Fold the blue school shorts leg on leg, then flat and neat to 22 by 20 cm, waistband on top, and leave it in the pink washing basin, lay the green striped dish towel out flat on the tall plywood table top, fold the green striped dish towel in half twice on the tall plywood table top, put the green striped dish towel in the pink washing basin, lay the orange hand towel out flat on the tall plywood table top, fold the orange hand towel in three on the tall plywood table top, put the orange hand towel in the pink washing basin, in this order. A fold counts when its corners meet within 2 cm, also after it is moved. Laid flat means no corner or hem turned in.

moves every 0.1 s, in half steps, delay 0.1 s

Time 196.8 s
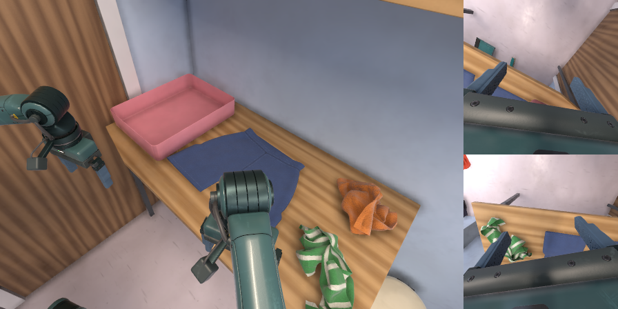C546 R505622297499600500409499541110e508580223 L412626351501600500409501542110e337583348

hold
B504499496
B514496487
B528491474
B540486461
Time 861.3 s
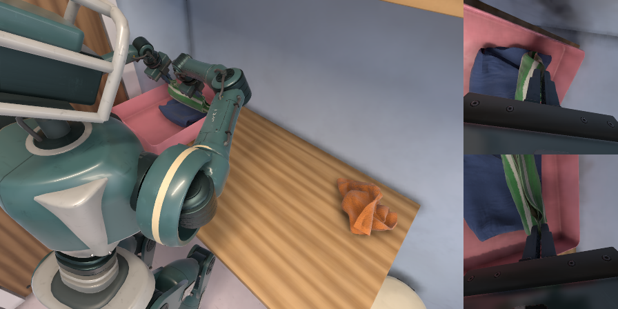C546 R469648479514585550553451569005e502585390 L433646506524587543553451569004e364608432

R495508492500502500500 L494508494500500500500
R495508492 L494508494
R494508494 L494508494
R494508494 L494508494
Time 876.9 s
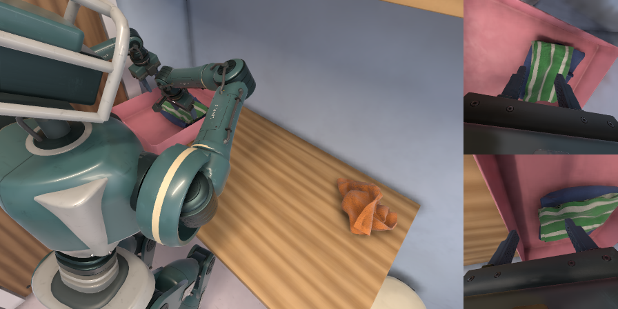C546 R458654455513592538414491550080e505578388 L423638482512596524560473576050e354603431

R506492494498488499500 L503492499499502502500
R506494494499488497500 L502492497
R506494494501486498500 L502492497
R506494494500486500500 L502492497498500499500
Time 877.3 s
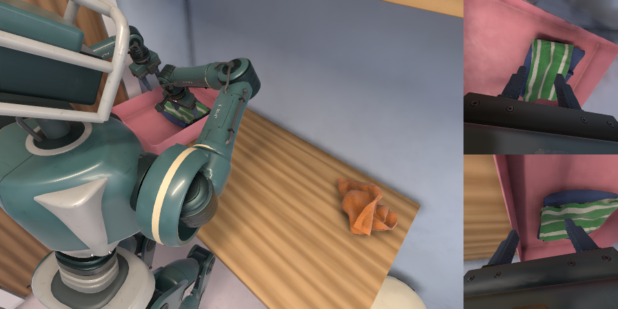C546 R459652454510592538410492542080e507577386 L424637482512596524561474575050e355602431

R509492493498486499500 L504490498
R507494492499486497500 L505490496
R506494494501488498500 L503490495
R506496494500486500500 L504492493
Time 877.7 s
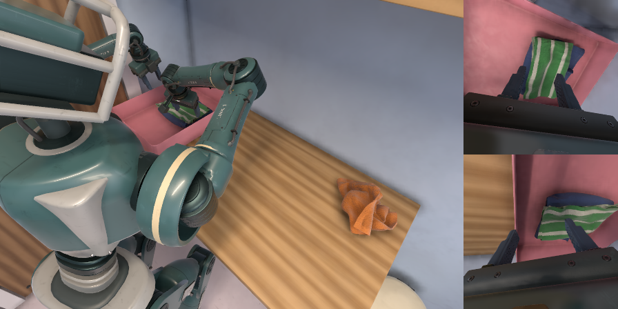C546 R461651453507592539406493533080e511575385 L425635481512597523560474576050e355601431

R506496494498486499500 L503492495497500501500
R507496492499486497500 L503490495
R504496493501486498500 L503490495
R506496494500488500500 L502490492
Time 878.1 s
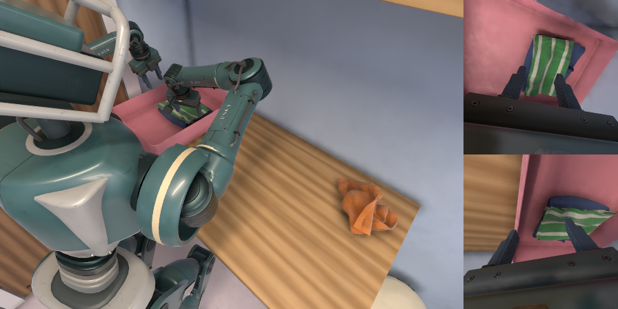C546 R462650451504592539403494523080e514575383 L425633480512597522560476576050e356600431

R506496494500488500500 L502490492
R505498496500488500500 L501490494
R507498497501490498500 L501490494498500499500
R506498494499490497500 L502490492
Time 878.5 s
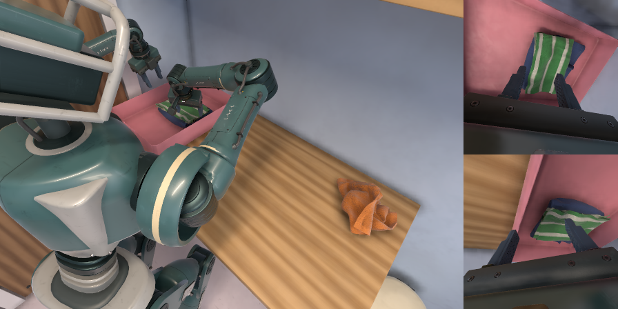C546 R463649451500592540401494514080e517575382 L426631478512597522560476576050e356599431

R506498494498488499500 L502492492
R505498496500488500500 L502492492
R505498496500490500500 L501492494
R503498495501492498500 L501492494
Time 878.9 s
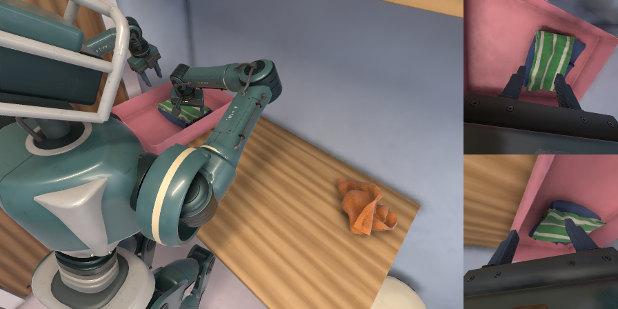C546 R464649449498592540400495506080e519575381 L426629477512597521561476576050e356599431

R502500497500494500500
R503502499500498500500
R502500501
hold
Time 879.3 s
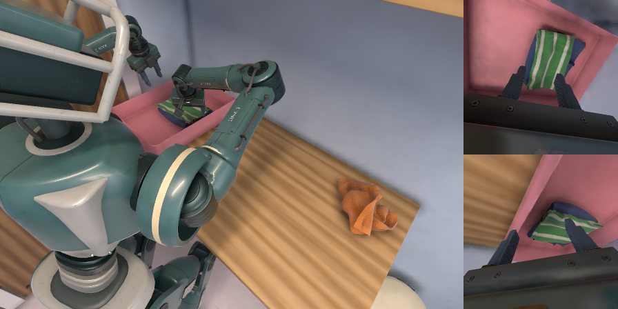C546 R465649449497592540400495503080e520575380 L426628476512597521560476576050e356599431

hold
hold
B500498496
B499494488
B497488477
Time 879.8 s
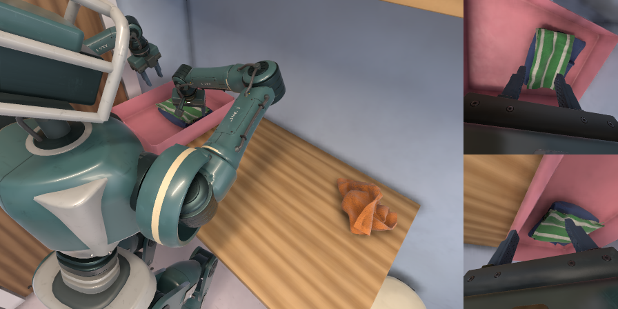C546 R467649448498592540400496504080e522575378 L429628476513597521562476575050e358599432

B495482465
B494477455
B493473446
B492470439
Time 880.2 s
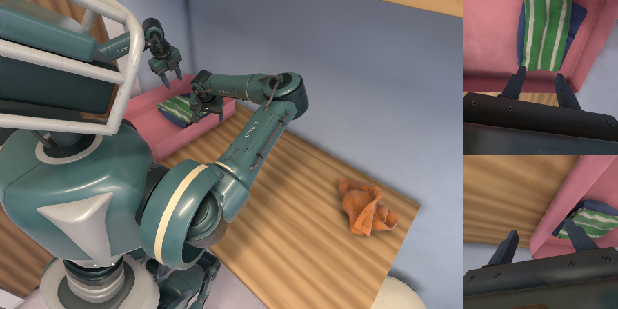C546 R490649436503592540401496517080e535575360 L456628468515597519570476567050e380599434

L500498500 B491467433
B490465430
B490463427
B490463426
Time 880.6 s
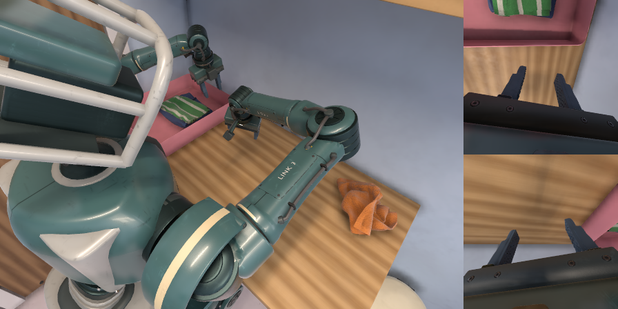C546 R523649411511592538407495536080e552575327 L496628450519597516583476551050e415599431

B490464427
B490466432
B491469437
B492472444
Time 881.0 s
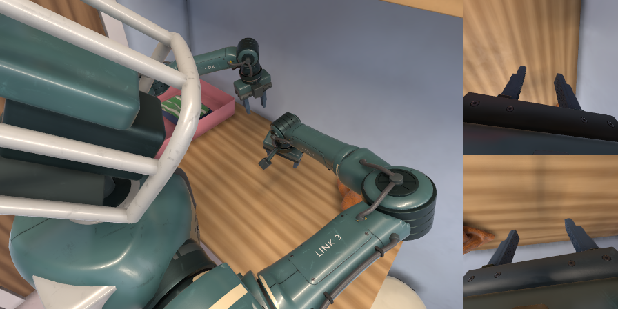C546 R550649380518592536416495554080e562575292 L532628423521597512591476533050e449598421

B494476452
B495481461
B497486472
B498492483
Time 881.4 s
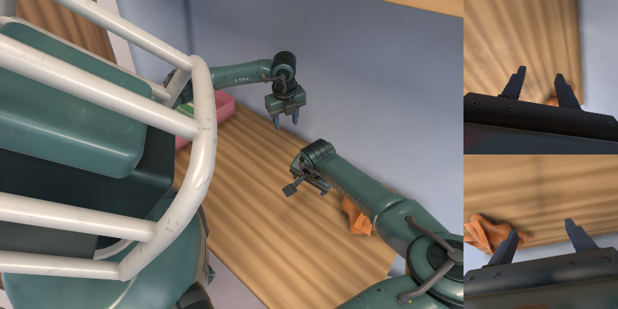C546 R563649359522592533423495564080e564575270 L550628404522597509595476522050e467598413

hold
hold
hold
hold
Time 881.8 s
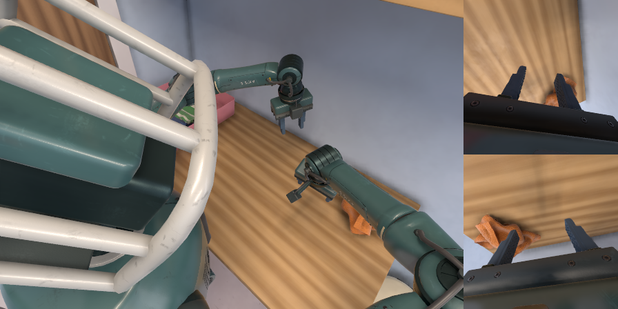C546 R564649358523592533424496565080e564575269 L551628403523597509595476521050e469598412

hold
L500500500499500502500
hold
hold
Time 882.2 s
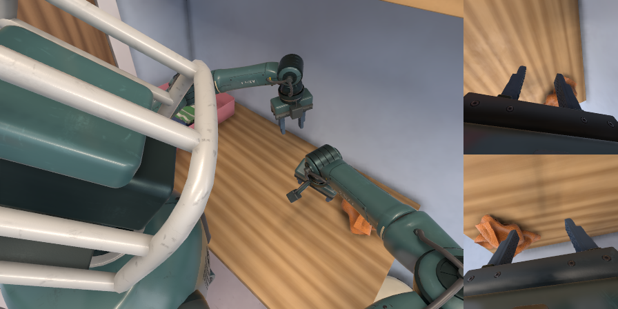C546 R564649357523592533424496565080e564575269 L552628403522597508595477521050e469598412

hold
R505498484501500503500 L507506485499502497500
R514496464501502505497 L512512468500506493500
R526494441505502508500 L522522448501510487500
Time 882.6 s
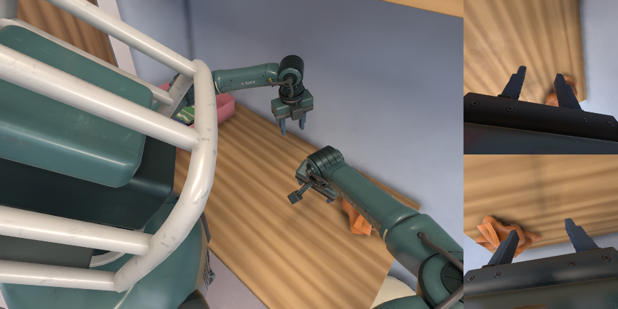C546 R565648354521592533425494565079e566575265 L553629399524597508595475519050e469599411

R533494426507504511495 L529528431501512482497
R541496420508504514500 L534534420500516481500
R546496420507504516497 L538536418498516480500
R549498427505504515500 L539538419499516478500
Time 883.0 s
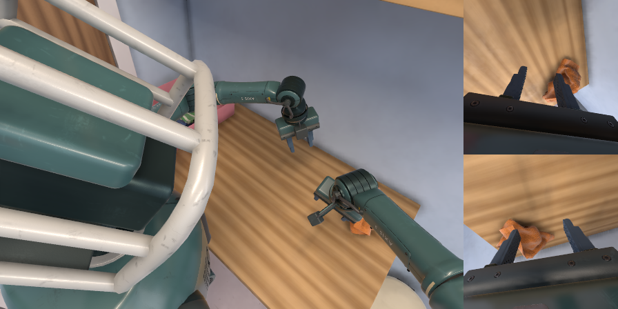C546 R574647337514592538427483567071e570577244 L560636384538592505592462510047e472605410

R552498433506504513500e501516417 L541540420499516478497
R556502438510502511500e497516424 L541542420500518477500
R560504443513502505500e495524427 L542542422499518474500
R563510449514500499500e493532433 L544542423497520470500
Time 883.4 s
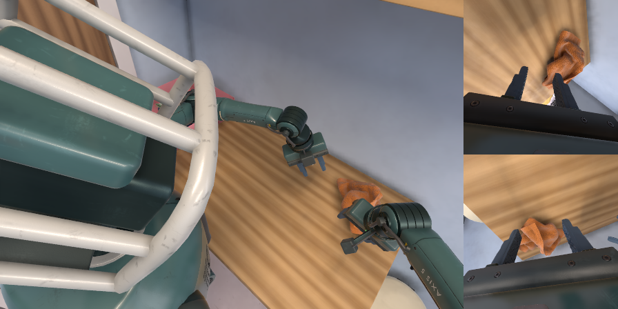C546 R585647324508589544430473567071e569581227 L568645367553585499585447499044e476613406

R563514456516498496500e491532441 L543544425496522467497
R565520465517498494500 L542544430496522467500
R563522473517498494500 L539540435497520470500
R552520482515500495500 L533534450498516476500
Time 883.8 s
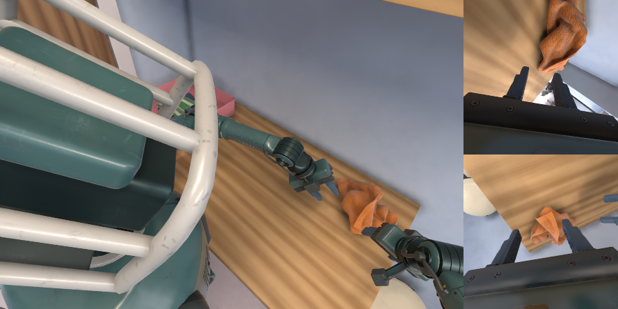C546 R599651316510583555428468562071e568588217 L577654352570570488570429489041e477623402

R537516489509500496500 L523524465499510483500
R519506495 L512512484499506490500e498510496
hold
R500500500
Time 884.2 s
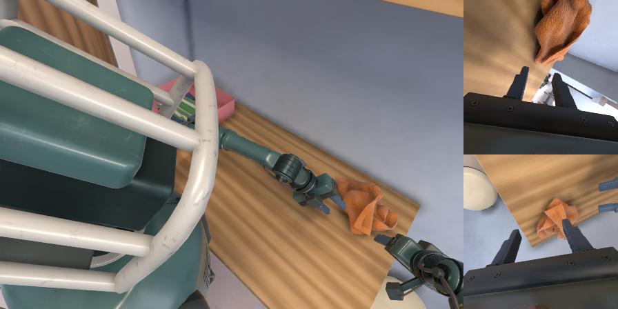C546 R604653314512580558428467560071e567591215 L580657347575564483563423486041e477627400

hold
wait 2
L504502500501504498500
L512504500505508496497
L520508498510514492500
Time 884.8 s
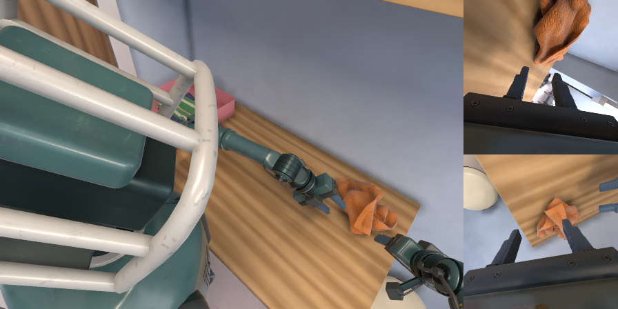C546 R604653314512581558428467561071e567591216 L581657347575564482562423484041e478627400

L525510497513520489500
L530512497517526487500
L534512497518528485496
L537512497519530484500
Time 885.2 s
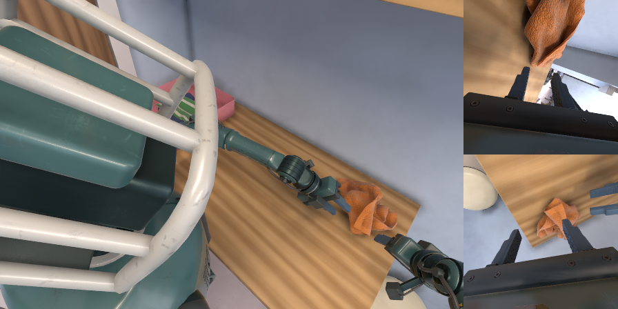C546 R604653314512581558428467561071e567591216 L587659347577560477551421467034e480625398

L537514497520530486500
L537514497520530486500e528470491
L535514496518530485497
L533512496518528485500
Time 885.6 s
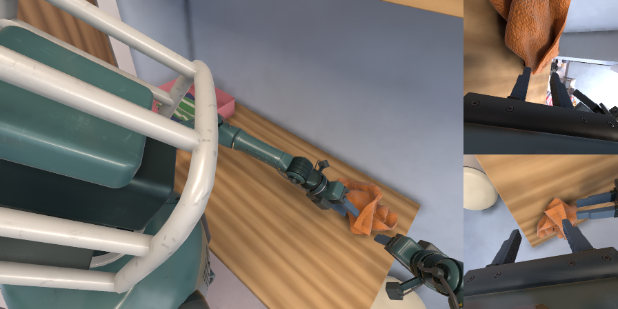C546 R604653314512581558428467561071e567591216 L595662346577555468533422446031e486620396

L527510498516524489500
L522506499512518491500
L516506500509512493500
hold
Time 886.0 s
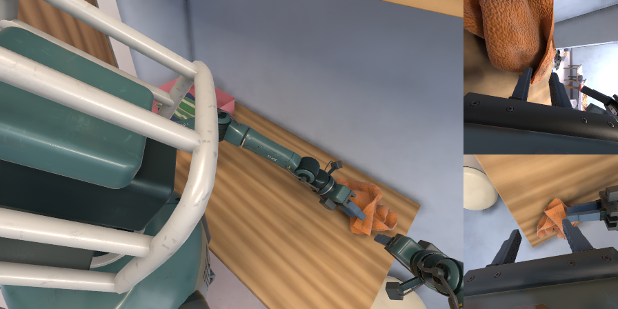C546 R604653314512581558428467561071e567591216 L600664345576552462518426435031e490618393

L503502499501502498500
L500500500
hold
hold
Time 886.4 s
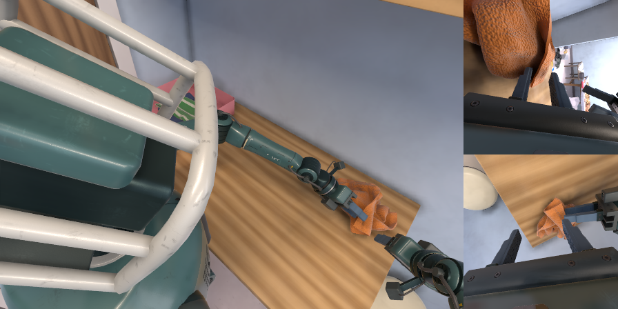C546 R604653314512581558428467561071e567591216 L601664345576552461516427434031e491618393

L500500500
L504502498
L508504495500500500497
L509506493
L507506492
L507506492
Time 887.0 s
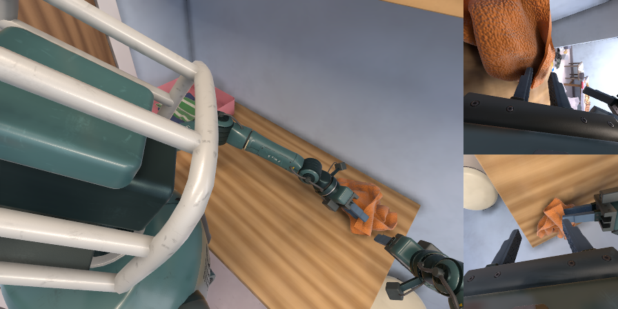C546 R604653314512581558428467561071e567591216 L602665344576552461516427434028e492619391

L507506492
L507506492
L506506490500502500496
L503506490
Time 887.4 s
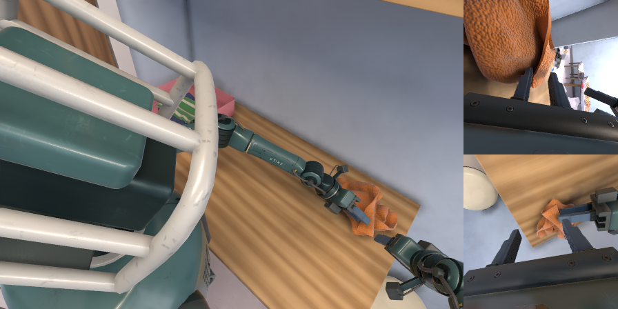C546 R604653314512581558428467561071e567591216 L604666343576552461516427434028e493620389

L502506489
L501504491
L500504488
L499504490
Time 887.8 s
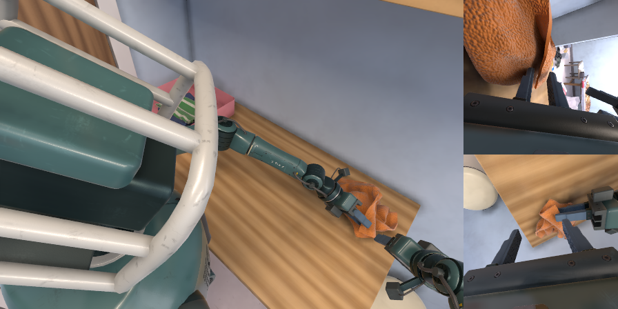C546 R604653314512581558428467561071e567591216 L604668341576552460515427434024e494620388

hold
hold
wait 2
L500500496
L500498493500500500497
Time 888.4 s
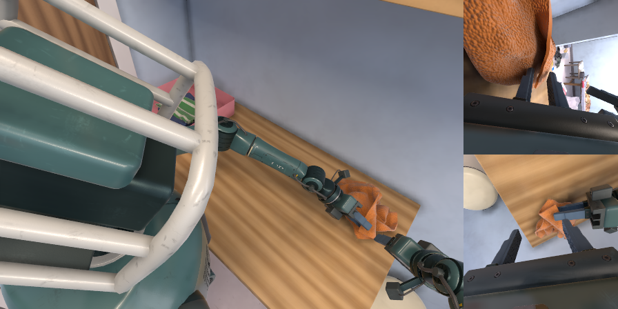C546 R604653314512581558428467561071e567591216 L604668339576552460515427434024e494620388

L500496488e505486499
L502498489e507488497
L503500490500498500500e506496494
L503504490
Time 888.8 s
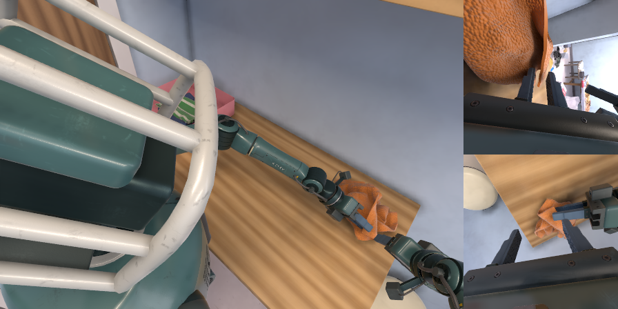C546 R604653314512581558428467561071e567591216 L604668337576552460515427433021e495619387

L503504490500500500497
L505506491
L504506493
hold
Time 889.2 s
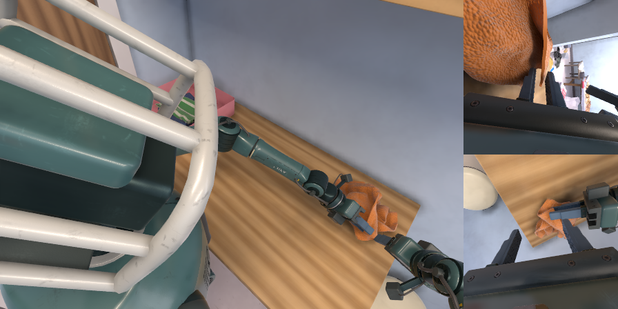C546 R604653314512581558428467561071e567591216 L605668335576552460515427434018e496620385

hold
hold
L502500501500500500496
L503500499500500500492
hold
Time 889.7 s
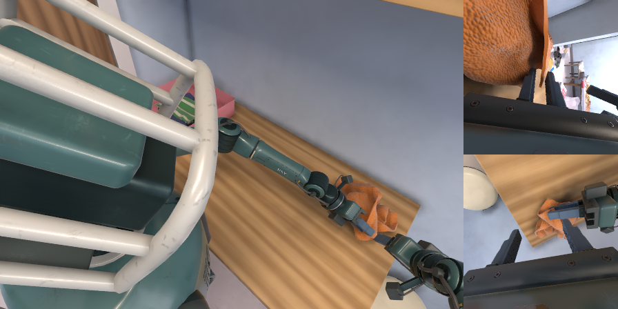C546 R604653314512581558428467561071e567591216 L605669335576552461515427434011e497620385

L501500498500500500497
L501500498
hold
L501500498
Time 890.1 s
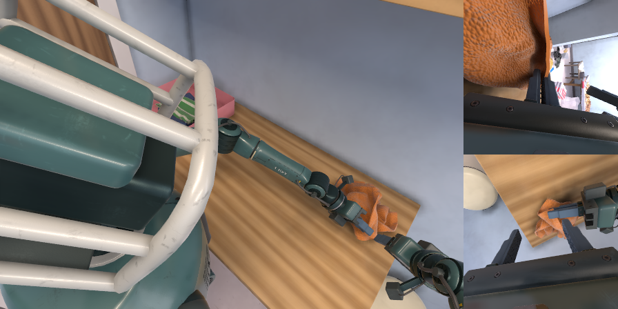C546 R604653314512581558428467561071e567591216 L606669335576552461515427434004e497620384

L501500498
L501500498
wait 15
L500500500500500500507
hold
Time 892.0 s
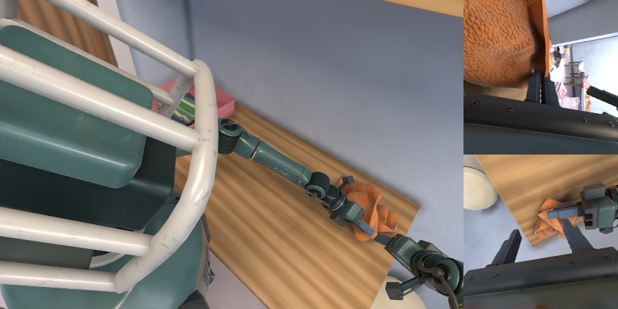C546 R604653314512581558428467561071e567591216 L606669335576552461515427434004e497620384

hold
hold
L500500500500500500495
L500500500500500500495
